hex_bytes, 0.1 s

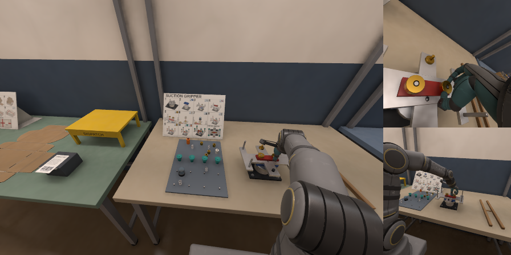R 401 468 427, 0 100 0, 66 0 75, 13, tips 12 22 91, 14 56 92, 6 38 53. Base. Camera 563, 0 57 82, 100 0 0

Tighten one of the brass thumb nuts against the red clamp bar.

800800800800800800FFF7C07738407E688C840800800800800800800
